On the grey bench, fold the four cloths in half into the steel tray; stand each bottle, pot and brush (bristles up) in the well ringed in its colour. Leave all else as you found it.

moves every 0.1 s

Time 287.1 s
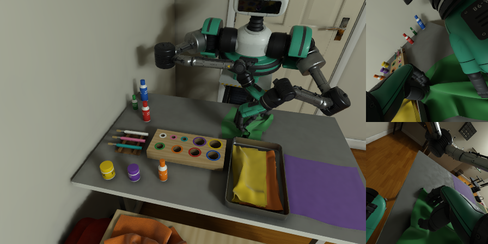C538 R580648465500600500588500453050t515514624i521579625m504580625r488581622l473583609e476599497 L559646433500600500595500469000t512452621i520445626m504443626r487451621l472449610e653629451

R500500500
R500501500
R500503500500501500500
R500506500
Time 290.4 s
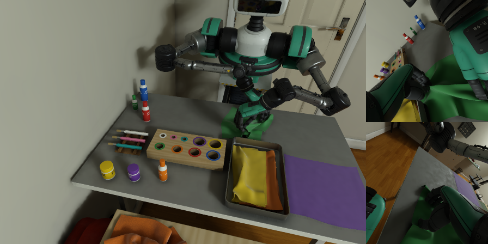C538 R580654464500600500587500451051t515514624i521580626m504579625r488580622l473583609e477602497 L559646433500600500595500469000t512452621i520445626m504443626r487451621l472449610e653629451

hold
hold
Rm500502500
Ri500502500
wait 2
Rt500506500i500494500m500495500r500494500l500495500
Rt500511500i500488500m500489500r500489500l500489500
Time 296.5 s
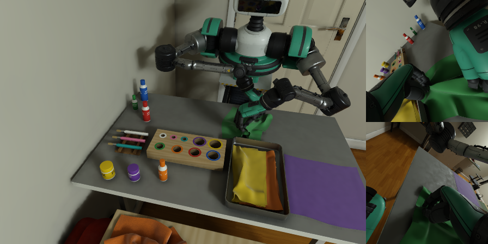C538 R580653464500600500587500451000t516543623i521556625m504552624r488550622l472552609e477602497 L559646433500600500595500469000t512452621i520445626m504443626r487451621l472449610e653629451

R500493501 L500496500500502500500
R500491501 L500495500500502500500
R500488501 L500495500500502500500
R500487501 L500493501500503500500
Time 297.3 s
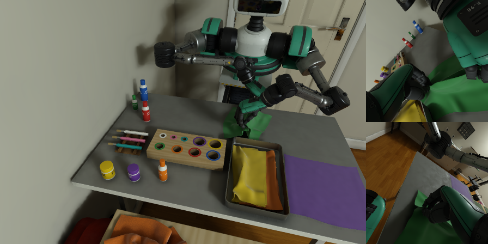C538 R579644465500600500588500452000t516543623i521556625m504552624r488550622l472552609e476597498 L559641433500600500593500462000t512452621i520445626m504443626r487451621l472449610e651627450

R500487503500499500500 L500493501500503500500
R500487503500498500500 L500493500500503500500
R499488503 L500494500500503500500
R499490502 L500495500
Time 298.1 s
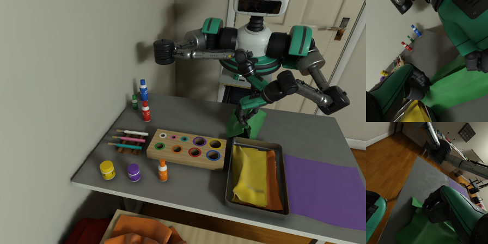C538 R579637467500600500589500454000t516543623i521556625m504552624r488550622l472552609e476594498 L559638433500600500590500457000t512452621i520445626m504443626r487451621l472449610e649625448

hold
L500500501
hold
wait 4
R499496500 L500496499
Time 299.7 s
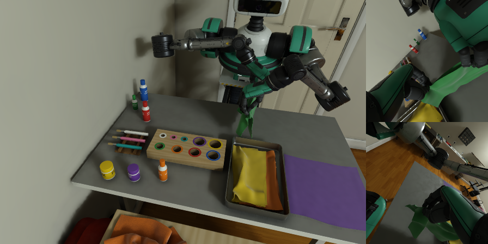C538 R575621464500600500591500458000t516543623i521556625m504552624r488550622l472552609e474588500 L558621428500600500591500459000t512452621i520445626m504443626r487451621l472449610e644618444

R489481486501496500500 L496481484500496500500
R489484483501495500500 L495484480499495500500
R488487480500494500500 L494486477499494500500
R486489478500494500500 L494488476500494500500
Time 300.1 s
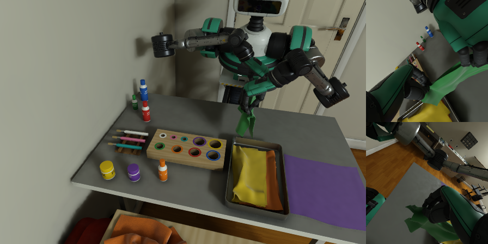C538 R571615458500600501593500464000t516543623i521556625m504552624r488550622l472552609e475588500 L556616421500600500593500465000t512452621i520445626m504443626r487451621l472449610e639612442

R486490477500495500500e503499497 L493490475500495500500
R486492476500495501500e504498496 L492492474500495500500
R486494476499496501500e505500495 L492494474499496500500
R486497475500496500500e505502495 L491496474499496500500
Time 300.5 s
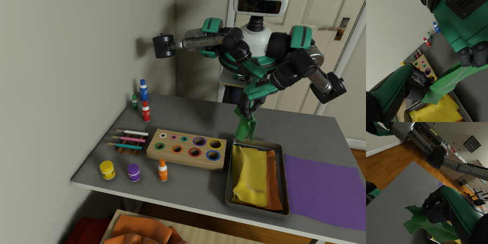C538 R564611447500600500596500472000t516543622i521556625m504552624r488550622l472552609e476588498 L553612409500600500596500471000t512452621i520445626m504443626r487451621l472449610e633606441

R486498475500497500500 L491498475499496500500
R488499478500497500500 L492498477499497500500
R490499482500497500500 L493499481500497500500
R492499487 L495499486
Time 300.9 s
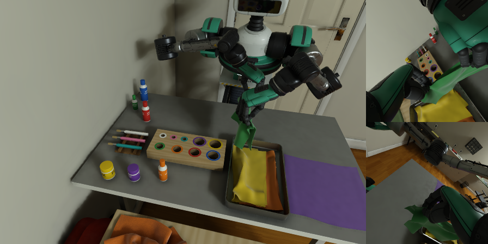C538 R559611438500600501597500476000t516543622i521556625m504552624r488550622l472552609e478589496 L549612400501600501597500476000t512452621i520445626m504443626r487451621l472449610e627601441

R495499491 L496499490
R498500496499499501500 L498500495499499500500
hold
R500500500
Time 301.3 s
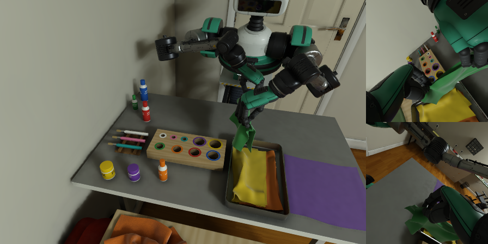C538 R558611436500600500597500477000t516543622i521556625m504552624r488550622l472552609e479590495 L549612398501600500597499477000t512452621i520445626m504443626r487451621l472449610e625600441

R500499500
hold
hold
hold
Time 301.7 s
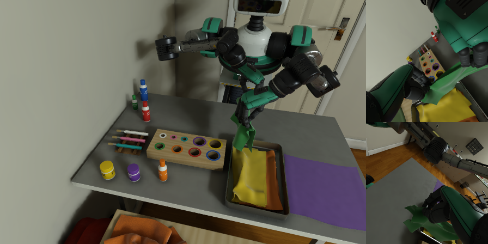C538 R558611436500600500597500477000t516543622i521556625m504552624r488550622l472552609e479590495 L549612398501600500597499477000t512452621i520445626m504443626r487451621l472449610e625600441

hold
B502500500
B506500500
B513501500
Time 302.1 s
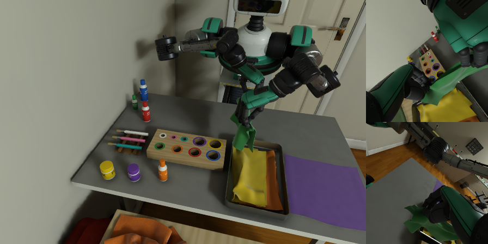C538 R558611435499600500597501477000t516543622i521556625m504552624r488550622l472552609e479590494 L548611397501600500597499477000t512452621i520445626m504443626r487451621l472449610e625600440

B519502501
B525502501
B529502501
B533502501
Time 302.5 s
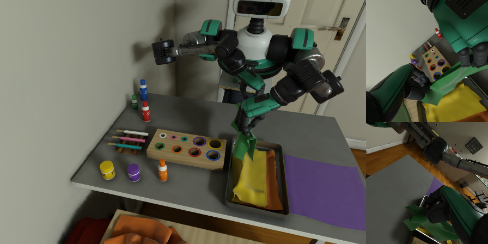C538 R555611424500600500597501477000t516543622i521556625m504552624r488550622l472552609e477590485 L546612386501600500597499477000t512452621i520445626m504443626r487451621l472449610e622600431

B535503501
B535503501
B533503501
B530502501
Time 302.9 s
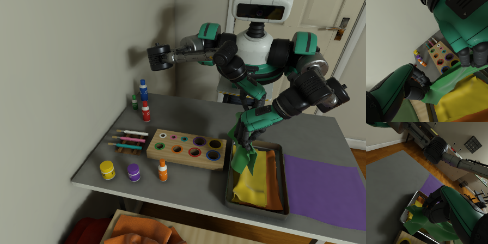C538 R552611410500600500597501478000t516543622i521556625m504552624r488550622l472552609e473590471 L543612372501600500597499478000t512452621i520445626m504443626r487451621l472449610e619600417

B525502501
B519501501
B513501501
L501498502
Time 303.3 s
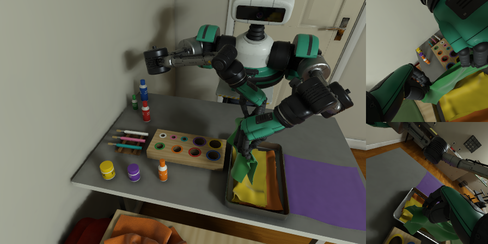C538 R551611403500600500597500478000t516543622i521556625m504552624r488550622l472552609e472590462 L542612365501600500597499478000t512452621i520445626m504443626r487451621l472449610e618600409

hold
hold
hold
hold
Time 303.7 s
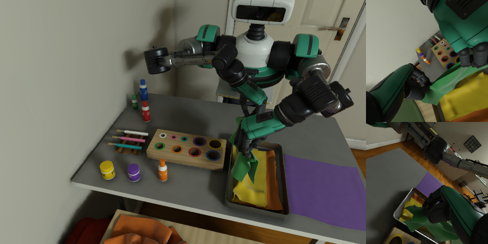C538 R551611404500600500598500478000t516543622i521556625m504552624r488550622l472552609e472589462 L542611366501600500597499478000t512452621i520445626m504443626r487451621l472449610e618600409

hold
hold
hold
hold
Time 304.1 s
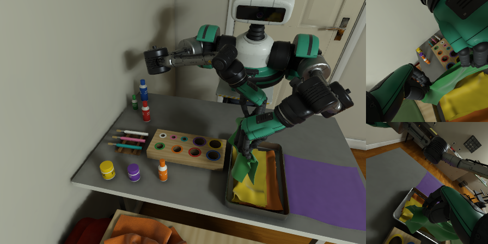C538 R551611404500600500597501478000t516543622i521556625m504552624r488550622l472552609e472590462 L542612365501600500597499478000t512452621i520445626m504443626r487451621l472449610e618600409

hold
hold
hold
R499502500 L499502500
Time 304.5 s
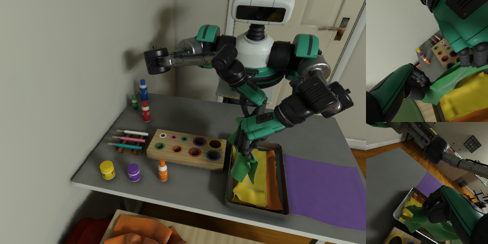C538 R551611404500600500597500478000t516543622i521556625m504552624r488550622l472552609e472590462 L542612365501600500597499478000t512452621i520445626m504443626r487451621l472449610e618600409

R498504500 L498504500
R497508500 L497508500
R497510500 L496510500
R496513499 L495513499
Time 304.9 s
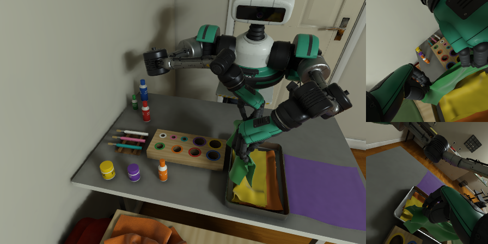C538 R550615403500600500597500478000t516543622i521556625m504552624r488550622l472552609e471591463 L541615365501600500597499478000t512452621i520445626m504443626r487451621l472449610e617601409

R497515499500501499500 L496514499500501501500
R499516499 L499515498
R502515499 L502515498
R505514498 L505515498
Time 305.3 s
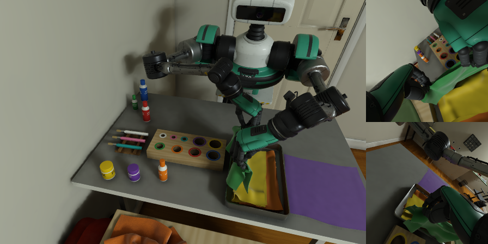C538 R549621403500600500597500477000t516543622i521556625m504552624r488550622l472552609e470595463 L540622364500600500597500477000t512452621i520445626m504443626r487451621l472449610e617604410

R508514498 L508515498
R510514498 L510514497
R511514498 L511514497
R511514498 L511513497
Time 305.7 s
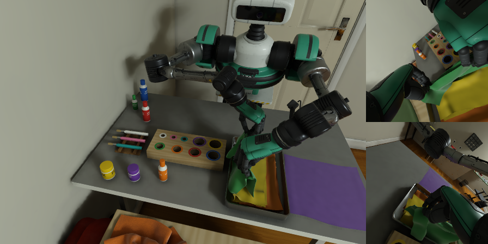C538 R553627402500600501597500477000t516543622i521556625m504552624r488550622l472552609e472597462 L544628363500600500597500477000t512452621i520445626m504443626r487451621l472449610e621608410

R512513498e506502495 L511513498
R512512498 L512512498
R513512498 L513512497
R513512497499500500500 L513512497
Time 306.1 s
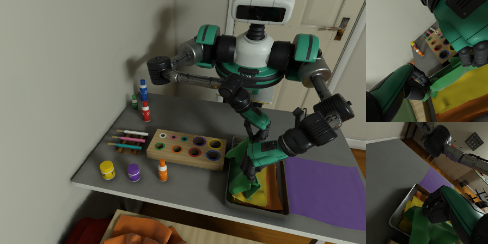C538 R558632400500600501597500477000t516543622i521556625m504552624r488550622l472552609e474598460 L549633362500600500597500477000t512452621i520445626m504443626r487451621l472449610e625612410

R513512497 L513512497
R513511497 L513511497
R514510498 L514511497
R514510498 L515510497
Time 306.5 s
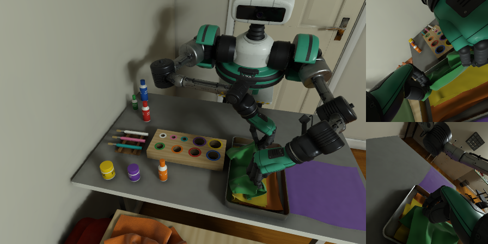C538 R564637399500600500597500477000t516543622i521556625m504552624r488550622l472552609e478600457 L555638361500600500597500477000t512452621i520445626m504443626r487451621l472449610e629614411

R514510497 L515509497
R515509497 L515509497
R515508497 L514508497
R513506498 L513507497
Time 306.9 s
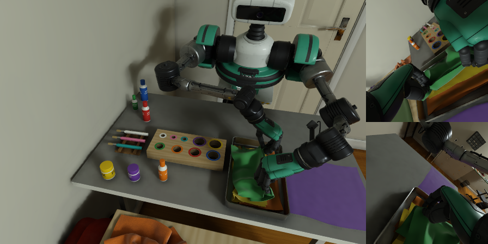C538 R570641397500600500597500477000t516543622i521556625m504552624r488550622l472552609e482602454 L560641359499600500597500477000t512452621i520445626m504443626r487451621l472449610e633617412

R511505498e508499495 L511506498
R509504499e506498496 L508504499
R506503499 L506502499
R503501500 L504501499
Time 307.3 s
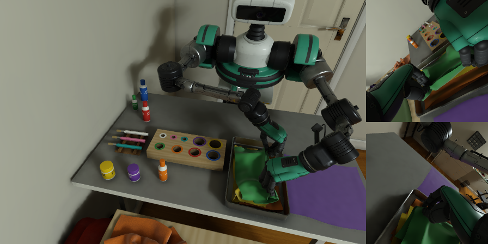C538 R573643397500600500597500477000t516543622i521556625m504552624r488550622l472552609e485602453 L564643358500600500597500477000t512452621i520445626m504443626r487451621l472449610e635618413

hold
hold
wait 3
R498496500 L498497501
R495493501 L495493501
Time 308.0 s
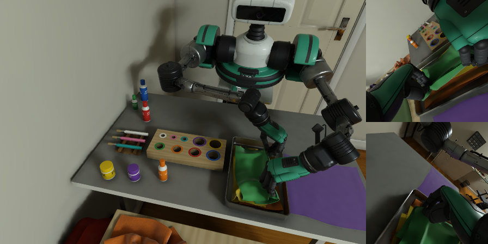C538 R573642397500600500597500477000t516543622i521556625m504552624r488550622l472552609e485602453 L564643358500600500597500477000t512452621i520445626m504443626r487451621l472449610e635618413

R492488502 L492488502
R490485502 L490485503
R488481503 L487481503
R486479503501500500500 L485478503e490486495
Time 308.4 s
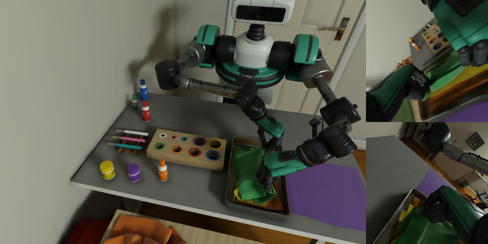C538 R569636398500600500597500477000t516543622i521556625m504552624r488550622l472552609e482600454 L560637359500600500597500477000t512452621i520445626m504443626r487451621l472449610e632615412

R484477503 L484476504
R483476503 L483477504
R484476504 L483477504
R484477504 L484477504
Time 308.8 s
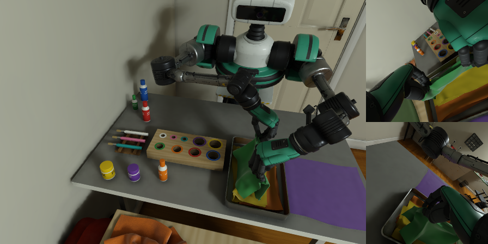C538 R562627399500600500597500477000t516543622i521556625m504552624r488550622l472552609e478597457 L553628361500600500597500477000t512452621i520445626m504443626r487451621l472449610e627609410

R484477504e491488506 L484477505
R483478504 L483477505
R482479504 L482479504
R480480504 L480480505
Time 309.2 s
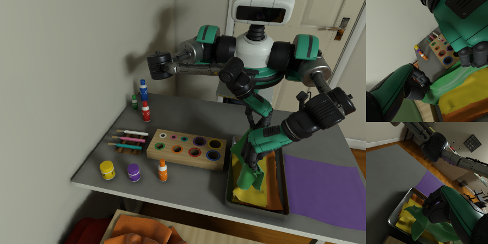C538 R555618401500600500597500477000t516543622i521556625m504552624r488550622l472552609e474593460 L546619363500600500597500477000t512452621i520445626m504443626r487451621l472449610e621604409

R479484505 L479484506
R477487505 L477487506
R475490506 L475490506
R474492506 L474493506499500500500
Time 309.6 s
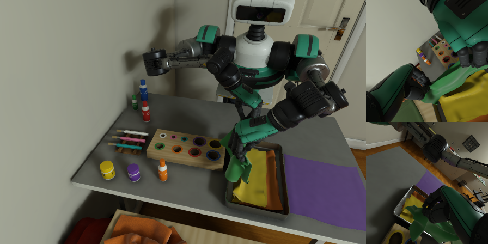C538 R546612403501600500597499477000t516543622i521556625m504552624r488550622l472552609e469592464 L537613365500600500597500477000t512452621i520445626m504443626r487451621l472449610e613599410

R473496506e487498514 L473497506
R474500506 L474499506
R477503505 L477502506500500500500
R481504505 L481504505
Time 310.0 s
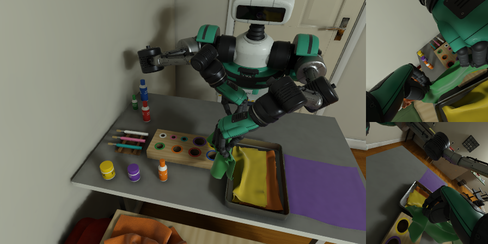C538 R537612405500600500597499477000t516543622i521556625m504552624r488550622l472552609e464592470 L528612367500600499597500477000t512452621i520445626m504443626r487451621l472449610e605596412

R486503504 L485503503
R490502502 L490502502
R495501501 L495501502
hold
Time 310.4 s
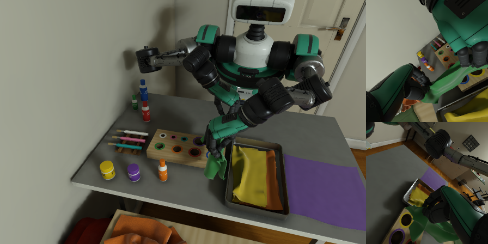C538 R531613406500600500597500477000t516543622i521556625m504552624r488550622l472552609e462593473 L522614368500600500597500477000t512452621i520445626m504443626r487451621l472449610e601595413

Rm500497499
hold
hold
hold
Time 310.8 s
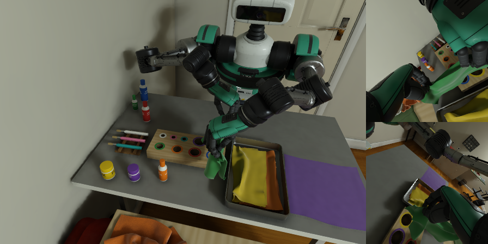C538 R531613406500600500597500477000t516543622i521556625m504552624r488550622l472552609e462593473 L522614368500600500597500477000t512452621i520445626m504443626r487451621l472449610e601595413

hold
hold
R501502500 L501502500
R502505500l500499500 L502505500
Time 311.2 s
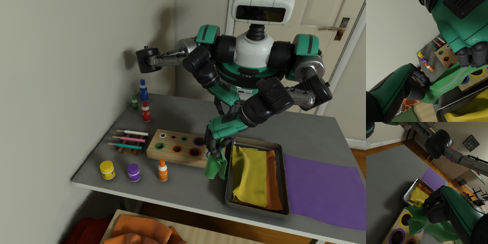C538 R531613406500600500597500477000t516543622i521556625m504552624r488550622l472552609e462593472 L522614368500600499597500477000t512452621i520445626m504443626r487451621l472449610e601595413

R504510500 L504509499
R506513500 L506512498
R508516500 L508516498
R510517499 L510517498
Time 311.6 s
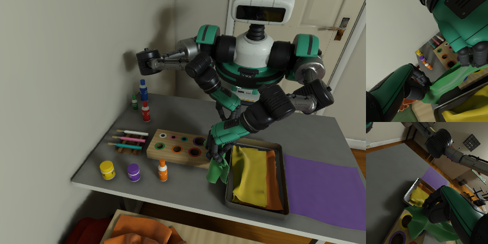C538 R533618406500600500597500477000t516543622i521556625m504552624r488550622l472551609e462596472 L524619368500600499597500477000t512452621i520445626m504443626r487451621l472449610e604599412

R512518498 L513518497
R514518498e504503495 L514517497
R515516497 L515516496e516510498
R515515497 L515515497
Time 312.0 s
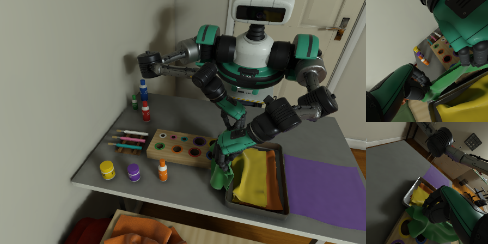C538 R539626405500600500597500477000t516543622i521556625m504552624r488550622l472551609e464598470 L529626366500600500597500477000t512452621i520445626m504443626r487451621l472449610e610605411

R516515497 L516514497
R517515497 L517515497
R517513497 L518513496
R517512497 L518513496
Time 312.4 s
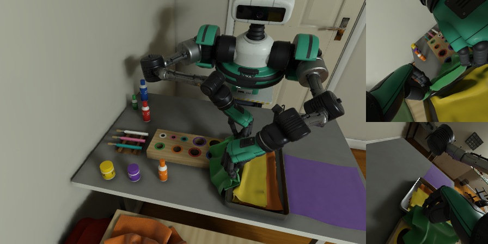C538 R545632403500600501597500477000t516543622i521556625m504552624r488550622l472551609e467600467 L536632365500600499597500477000t512452621i520445626m504443626r487451621l472449610e616610411

R518511497499500500500 L518511496
R519511496 L518511496
R520510496 L519509496
R520509496 L520509495
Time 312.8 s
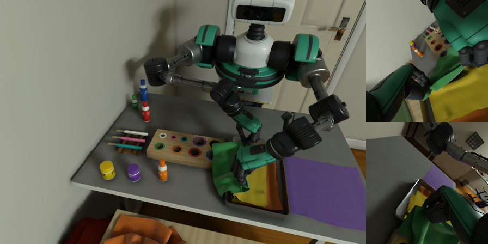C538 R553637401500600500597500477000t516543622i521556625m504552624r488550622l472551609e471602463 L544637363500600500597500477000t512452621i520445626m504443626r487451621l472449610e622613411

R520508496 L520508495
R520508496 L520508496
R521507496e513499489 L521507496
R521507496 L521506496
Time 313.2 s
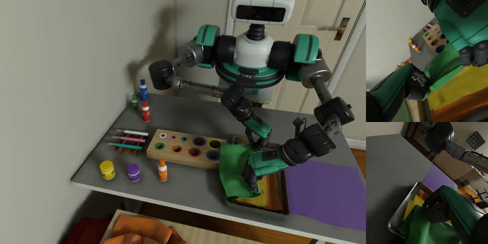C538 R561640400500600500597500477000t515543622i521556625m504552624r488550622l472551609e476603458 L552640361500600500597500477000t512452621i520445626m504443626r487451621l472449610e628616412

R521506496 L521507495
R520506496 L520506495
R518504496 L519504496
R516503497 L516503497
